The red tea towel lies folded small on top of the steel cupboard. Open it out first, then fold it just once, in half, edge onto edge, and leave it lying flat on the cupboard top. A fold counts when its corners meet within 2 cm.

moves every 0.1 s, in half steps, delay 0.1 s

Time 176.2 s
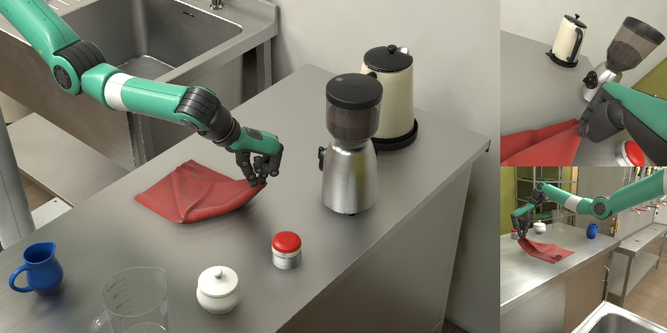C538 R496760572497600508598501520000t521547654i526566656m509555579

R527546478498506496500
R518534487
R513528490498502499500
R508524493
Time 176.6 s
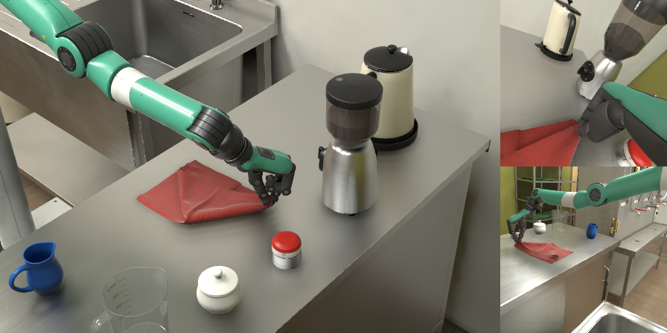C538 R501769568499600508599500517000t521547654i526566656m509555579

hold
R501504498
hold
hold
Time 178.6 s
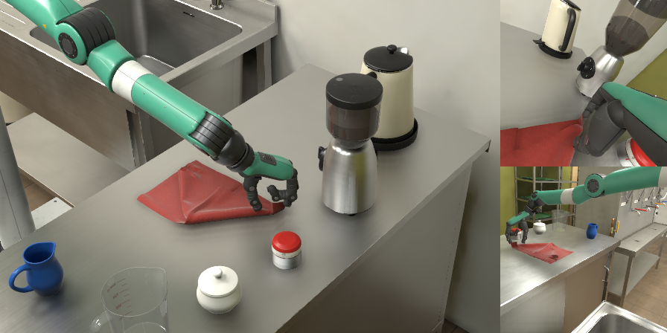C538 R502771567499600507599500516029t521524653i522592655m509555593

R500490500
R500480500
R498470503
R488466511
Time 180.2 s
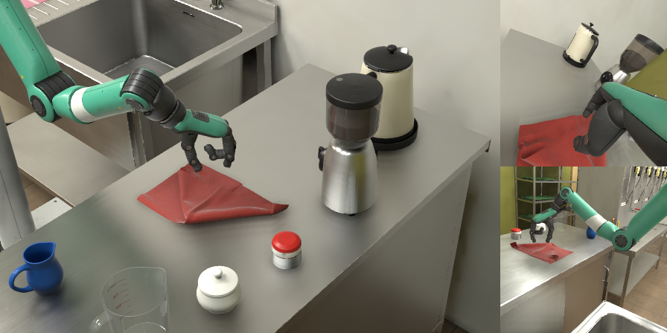C538 R466760592503600502599496513029t522524653i522592655m509555593

R440516547
R450520540
R462520531
R473516524500500500500
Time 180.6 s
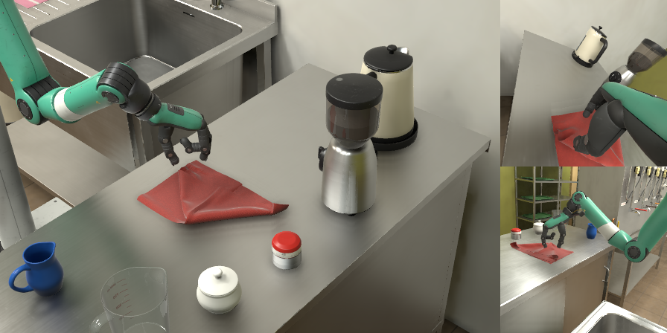C538 R452764602503600501599497512029t522524653i522592655m509555593

R485510516
hold
hold
R499516494502492501500t500499500i500501500
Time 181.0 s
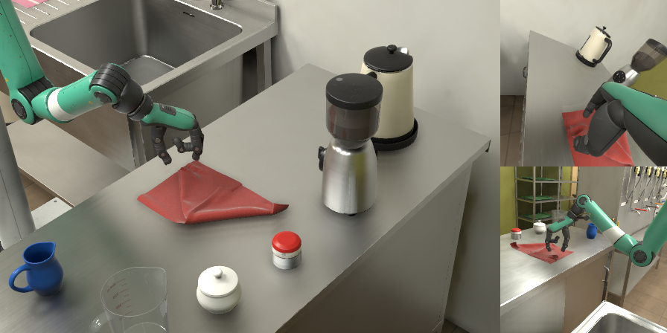C538 R448766606504600501599496512029t522524653i522592655m509555593

R499532492500484503500
R499538492499484502500
R499536492500486500500
R499528494
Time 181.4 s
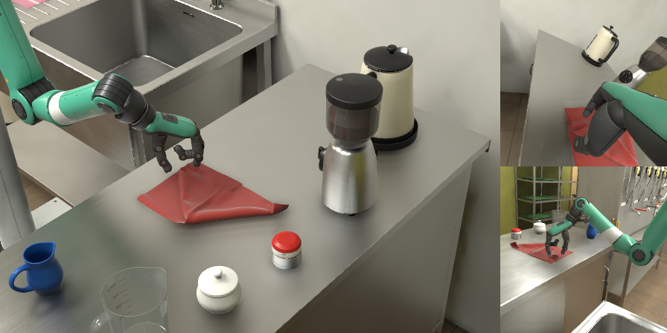C538 R448772605502600501598498521030t521523653i522593655m509555593

R500518497
R497510500
hold
R500506500t500499500
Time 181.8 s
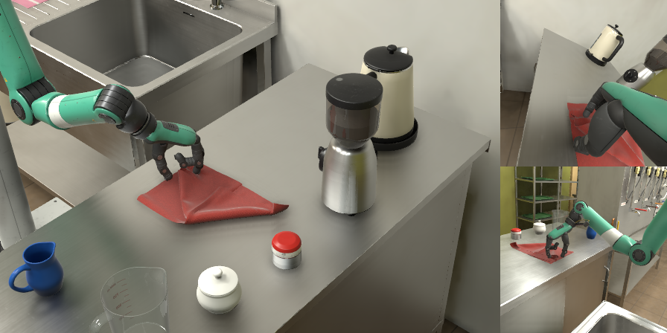C538 R448776604502600501597497524030t521524653i522593655m509555593

hold
R502506501t500496500i500503500
R515506504500500500500t500489500i500508500
R529506508t500482500i500513500
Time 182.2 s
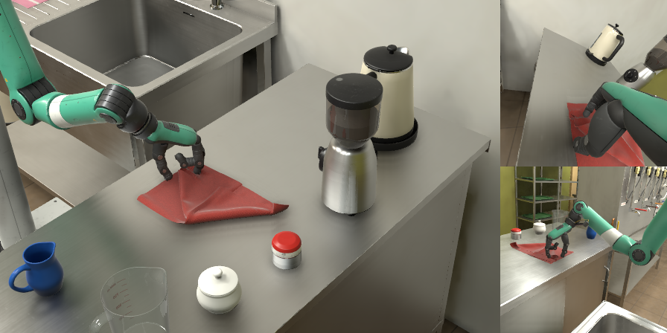C538 R449776604502600501597498524033t522521653i522595655m509555593

R531506509500500500500t500477499i500517500
R524504509t500475498i499520500
R516504505t501474496i500524498
R509502502500500500500t500489499i500519497
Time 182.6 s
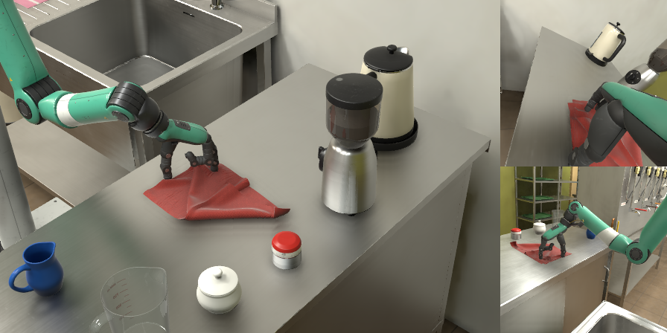C538 R454776605501600501597499524072t521493652i521616655m509555593

R504500501t500502501i501512497
R502498501t499509503i500504500
R500490500t500507502i500495502
R500482500t500504501i499492503
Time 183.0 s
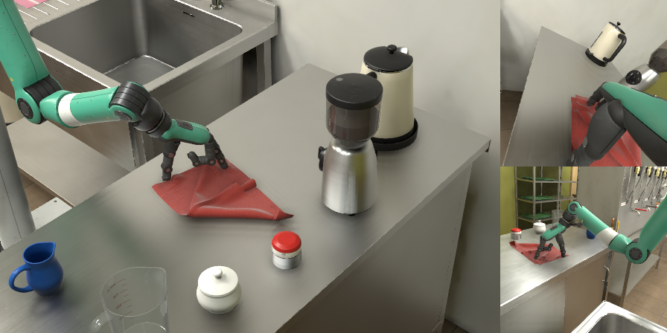C538 R455776606501600501597499524082t521491653i522632652m509555593

R500472500i500493502
R500466500
R500476500i500499500
hold
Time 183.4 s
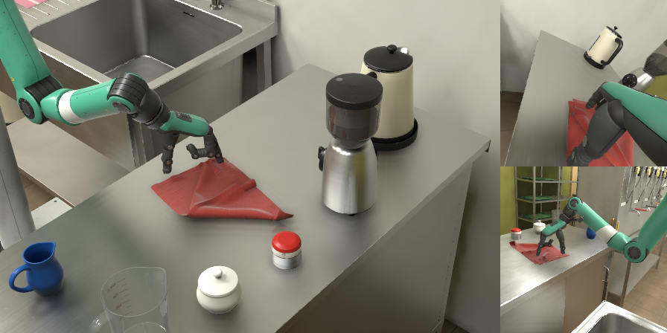C538 R455770606501600500597499524075t521493653i522623655m509555593

hold
R517502511500488500500t500503500i500497500
R534504525499476502500t500508500i500492500
R540506530499470502500t500512500i500488500
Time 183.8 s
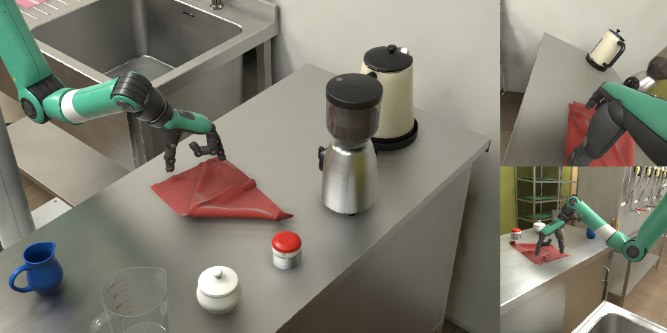C538 R458770607501600500595499530072t521495653i521620655m509555593

R539506528499470502500t500511500i500489500
R532514521499478502500t500511500i500489500
R525524517500486500500t500511500i500489500
R513526510t500501500i500501500
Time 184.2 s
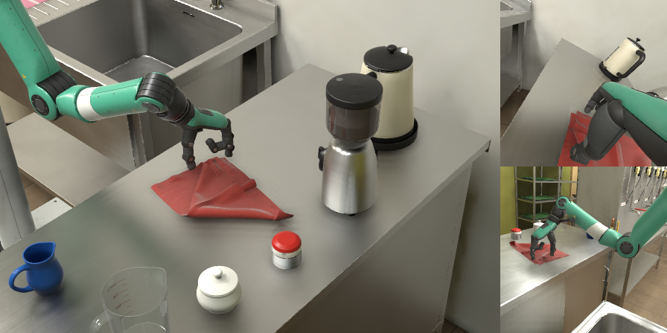C538 R466773613499600499588501548051t521509653i521606655m509555593

R503522502t500507500i500493500m500500498
R500512500t500500499i500498500m500499500
Rt500503500
Rt500503500i500497500m500500501
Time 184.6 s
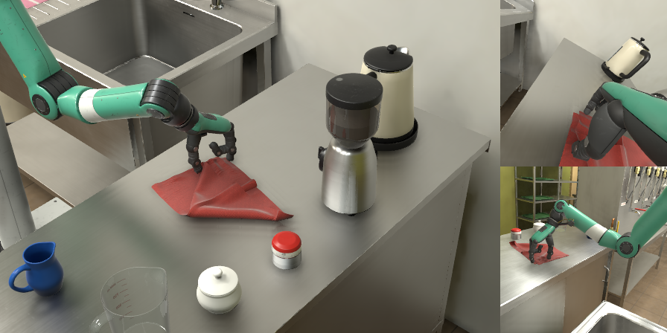C538 R467776614500600500587500550044t521514653i521602655m509554593

Rt501515499i502485499m500500497
R497504500t502526497i503474497m500499496
R497498500t502528495i504472495m500499496
R498492499499498502500t501518497i502482497m500500496
R497490498t500506500i500496500m500500496
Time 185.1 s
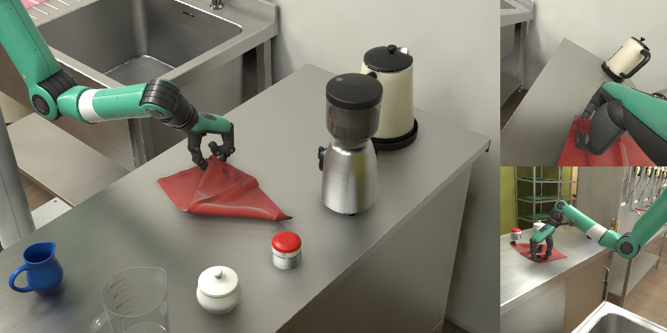C538 R467776614500600500587500549010t523536651i524579652m509553589

R495496496t499497502i499503502m500500496
R495504496t499496502i499504502m500500496
R498508499m500500496
R500508500t499498501i499502501m500501497
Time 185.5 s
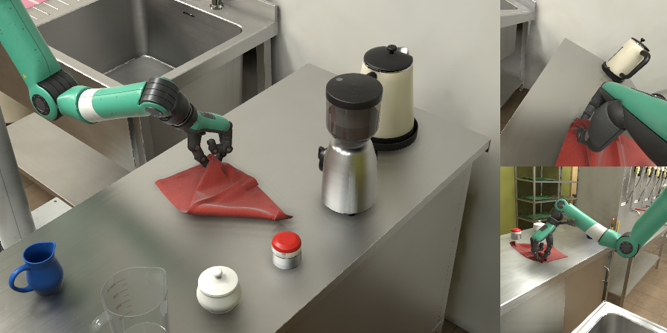C538 R466775613499600499586501550004t522540651i524576653m509554584

R500506500m500501499
Rt500498501i500502501m500501502
Ri500503501m500500504
Rt500498501m500500505
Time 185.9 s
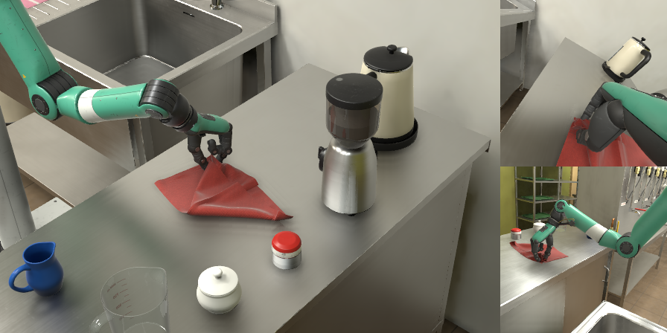C538 R466776613500600499586501550007t522538652i524577653m509555583

R500506500i499503501m500500504
Rm500500504
hold
Rm500500503
hold
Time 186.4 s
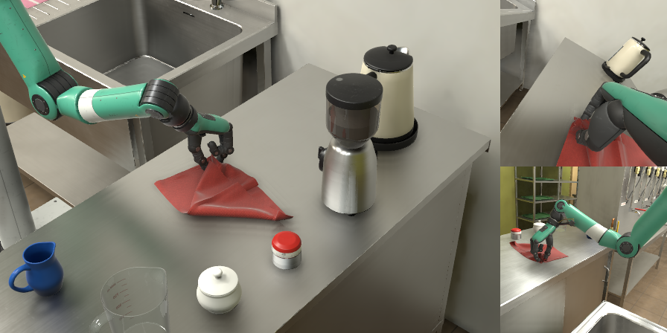C538 R466776613500600499586501550008t522537653i524578654m509554589

R494506501500502500500t500493501i499508502
R489506504501504498500t499476502i498525503m500500502
R485506506503510500500t500462501i498540501m500500502
R485508506502516501500t501466500i499538499m500500502
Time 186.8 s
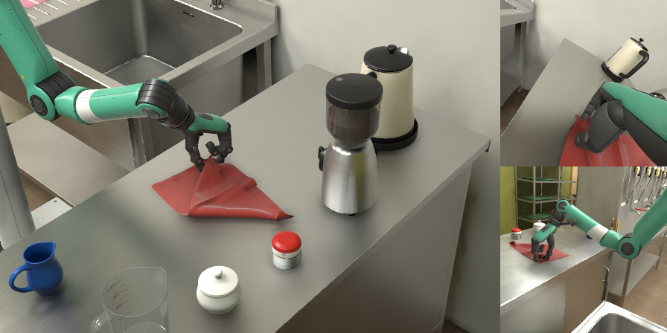C538 R465776614501600500588499548028t521524655i522591657m509554591

R484510508499518502500t501470497i500531496
R483506509499516502500t501479496i500518496
R481506508500512500500t501485496i500503499
R484502508501510498500i500495501
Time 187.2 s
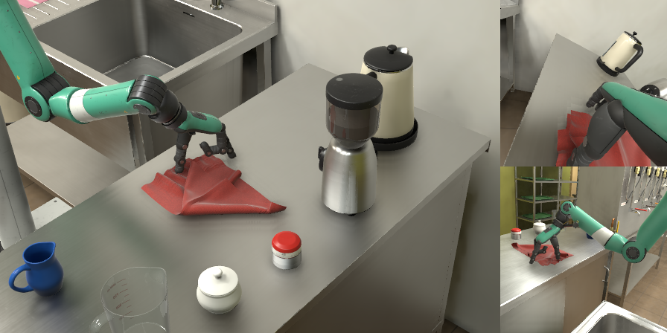C538 R461776615500600500593500537083t521488652i521629653m509554593

R484500508500508500500t500502501
R485500506500506500500t500507502
R489500507500504500500t500509502
R495500503t501508502
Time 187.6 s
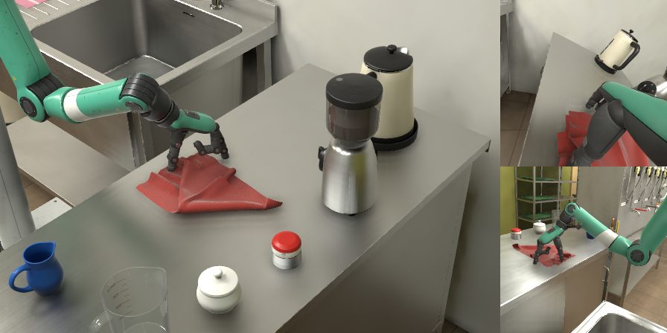C538 R458777617500600500595500532081t521488652i521623654m509554593

R498502503t501507501
Rt501506501
hold
hold
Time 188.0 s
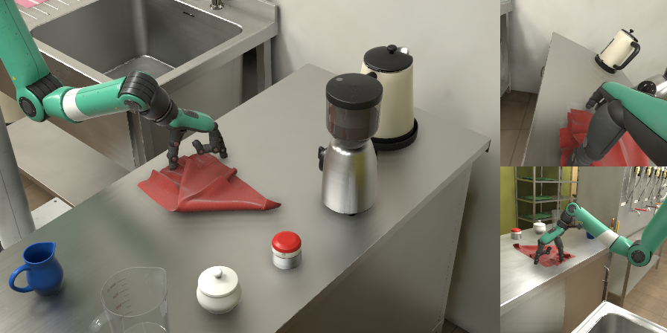C538 R457776617500600499595501531074t521494653i521623654m509554593

R500496500t500503501
R500486500t500502501
R501468498
R501458498t500498500
R500472500
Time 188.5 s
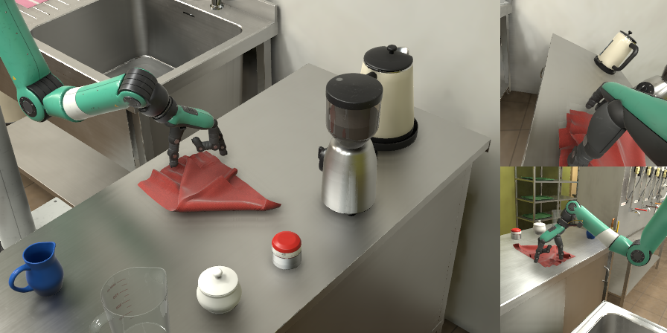C538 R457773617500600500595500531072t522496654i521623654m509554593

Rt500498499
hold
R500500500
R500498500500504500500t500503500i500496500
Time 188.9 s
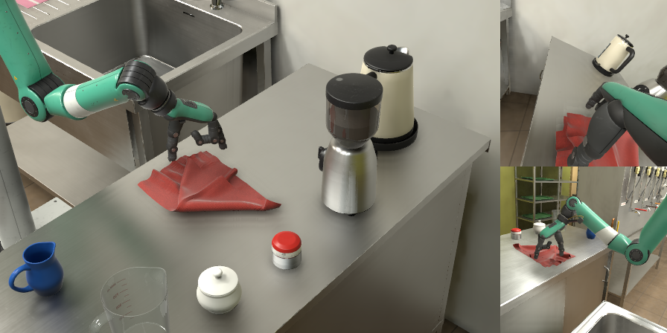C538 R457769617500600500595500531074t521494653i521623654m509554593

R502498501500516500500t500508500i500490500
R502500501500528500500t500513500i500487500
R500500503500532500500t500512500i500488500
R500498503500534500500t500512500i500487500
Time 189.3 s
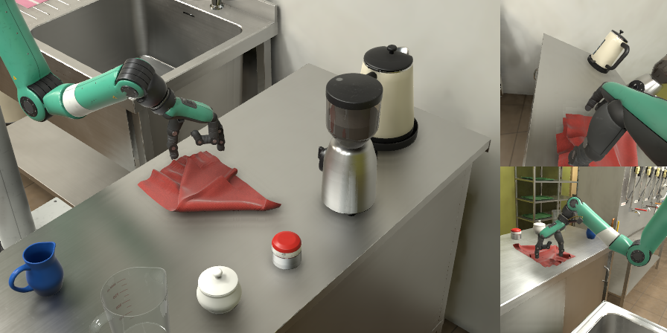C538 R457769617500600500598500520061t522502653i522613654m509554593

R502500504500534500500t500512500i500487500
R503498502498534499500t500511500i500488500
R502500501498534499500t500510500i501488500
R500500503500532500500t500509500i501490500
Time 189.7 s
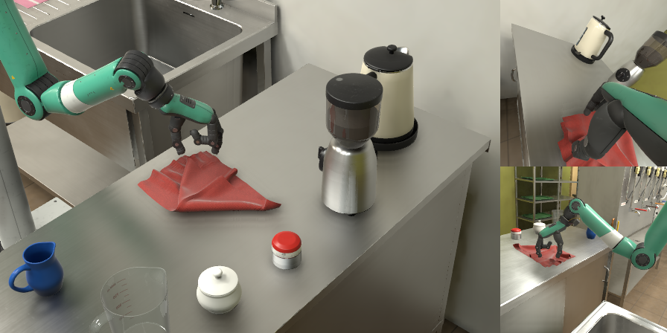C538 R458769618500600500600500493039t522516653i522597655m509554593

R502498501500534500500t499509500i500495500
R500500503500534500500t500498500i500499500
R499500502500534500500t500505499i501492499m500500499
R502498501498534499500t500501500i500498500m499500500
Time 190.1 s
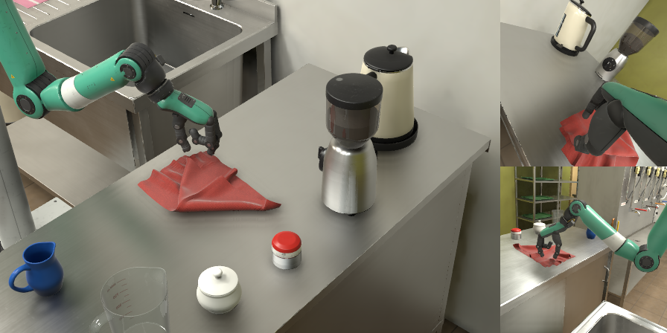C538 R458769618500600501595500467026t521525653i522589655m509554593

R502498501498532499500t500504500
R502500501499532502500t500504500i500497500
R500500503499534502500t501513497i502487497m500500497
R500500503500534500500t500502500i500499500m501500500
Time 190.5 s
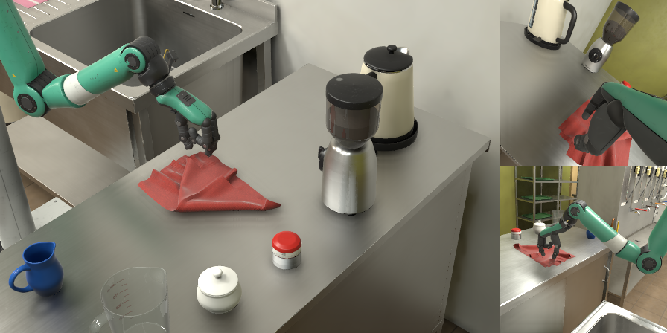C538 R458769619500600500583500444022t522528653i523585655m508554592

R502500501500534500500t500498501i499506501
R503500502500534500500m500500502
R500498503500534500500
R502498501499532502500
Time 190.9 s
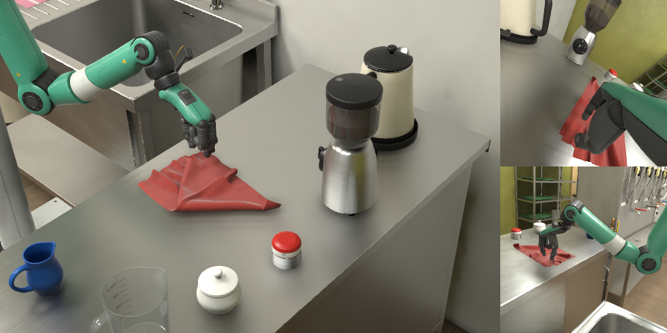C538 R458769619500600500565500424019t522530653i523586655m509554592

R502500501499532502500
R500500503500534500500
R500500503500534500500
R502500501499534502500
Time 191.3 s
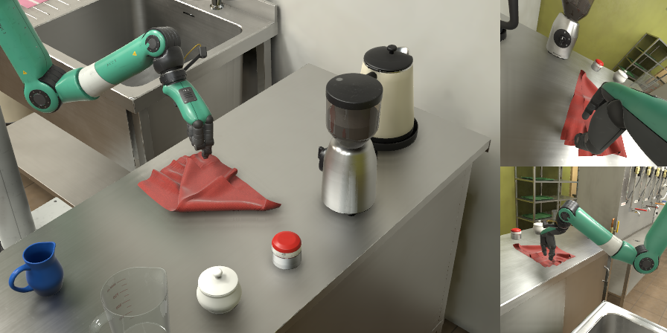C538 R458769619501600500543500410021t522529653i522587655m508554593

R502500501499534502500
R502498501500534500500
R502498501500532500500
R503498502500532500500
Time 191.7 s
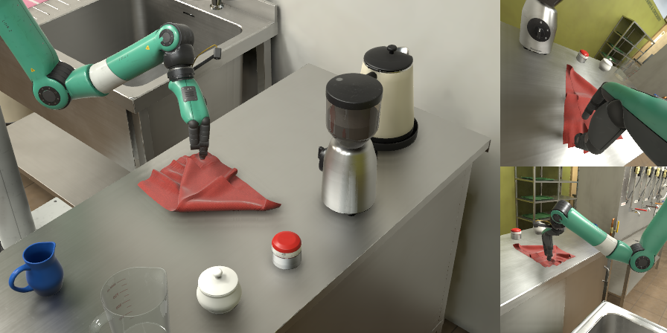C538 R458769620501600500517500402021t522529653i522587655m508554593

R502500504502532501500
R503498505502528501500
R502498504499516502500
hold
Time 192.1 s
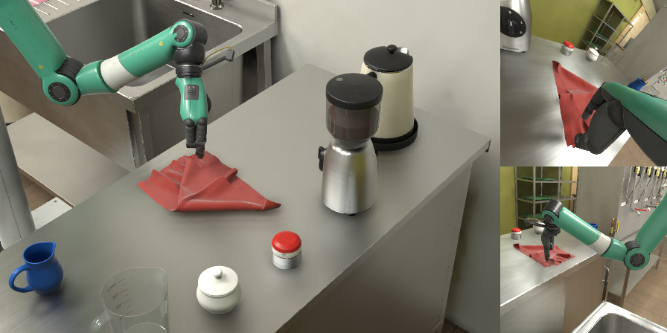C538 R459769621501600500493500400021t522529653i522587655m508554593

hold
hold
R503512500500494500500
R504524501500490500500
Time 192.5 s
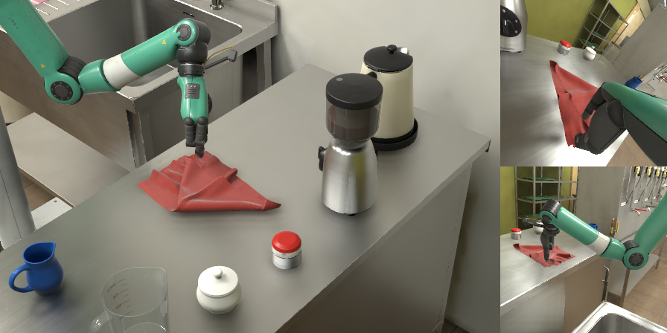C538 R459769621500600500491500400021t522529653i522587655m508554593

R504526501498490499500
R504524501498494499500
R504520501
R503516500500498500500
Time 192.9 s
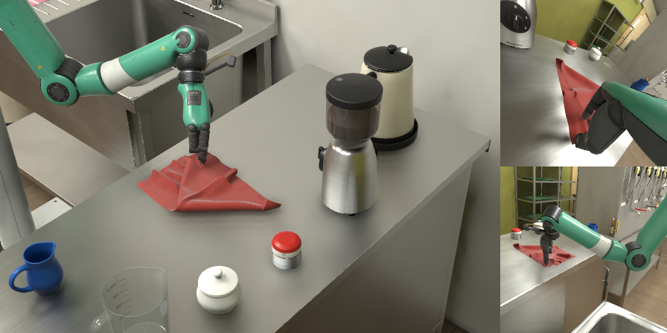C538 R460774621500600499498499400021t522529653i522587655m508554593

R500508500
hold
hold
R500502497t500504500i500497500
R501502493t500507500i501495500
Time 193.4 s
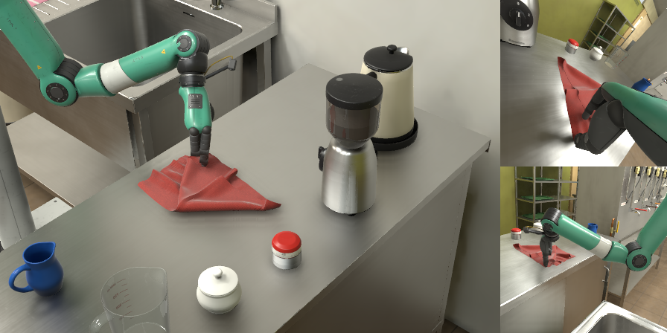C538 R461776621500600499499499400021t522529653i522587655m508554593

R499502492
R499502492t500505500i501495500
R499504492499500502500t499505500i500496500
R499504492i500496501
